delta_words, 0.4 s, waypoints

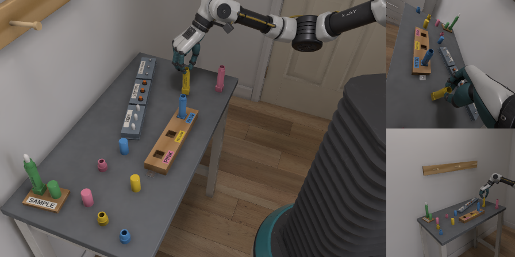R 14 715 997, 0 100 1, -83 0 -56, 12, tips 15 33 124, 24 60 126, 6 59 125, -10 40 61, -21 40 56. Base. Camera 833, 4 71 71, 100 -5 0

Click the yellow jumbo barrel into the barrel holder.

R left 55 up 23 near 52 cw 2 close 12t500507498i500497499m500497499r500500497l500501499 B500500500
